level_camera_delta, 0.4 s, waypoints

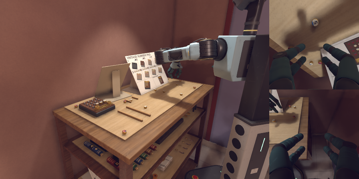R 699 269 1353, -60 61 53, 66 0 75, 49, tips 19 -32 131, 19 32 131, -19 32 131, -19 -32 131. L 343 338 1343, -1 97 24, -95 6 -29, 41, tips 19 29 131, 19 -28 131, -19 -28 131, -19 29 131. Base. Camera 418, 0 33 95, 100 0 0

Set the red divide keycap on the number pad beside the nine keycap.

R501500500500500500499i500500500m500500500r500499500 L580515584500524507501i500500500m500500500r500499500 B500500500
